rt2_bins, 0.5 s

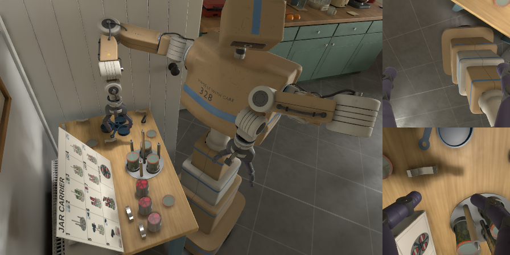R 319 -373 114, 2 3 -100, -74 67 1, 64, tips 0 -41 146, 0 40 146. L 295 195 273, 0 0 -100, -1 -100 0, 126, tips 0 75 146, 0 -74 147. Base. Camera 817 322 955, -61 -37 -70, -60 79 10

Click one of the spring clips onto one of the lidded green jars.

0 148 99 93 124 132 161 125 128 128 128 128 128 128 128 128 128 128 128 128 0 128 128 128 128 128 128 128 128 128
